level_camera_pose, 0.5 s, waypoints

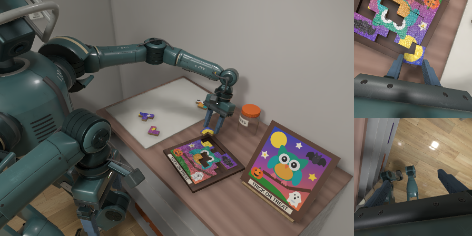R -145 506 349, 0 100 0, -20 0 -98, 110. L 139 697 842, -26 93 -25, -67 0 74, 44. Base. Camera 756, 0 61 79, 100 -1 0
R464626337500600500480500402110 L535674461474593475433500574044 B500500500

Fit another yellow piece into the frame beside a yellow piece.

L536677456469593482451500587041
